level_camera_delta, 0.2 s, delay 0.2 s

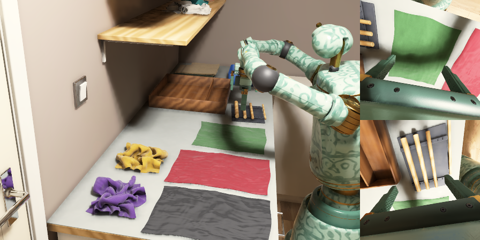R 334 600 1825, -1 100 0, 99 1 -12, 110. L 290 576 1554, 0 100 0, -18 0 -98, 110. Base. Camera 740, 1 39 92, 100 -3 0

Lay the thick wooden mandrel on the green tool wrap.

R499500500500500500500 L499500500 B497487499
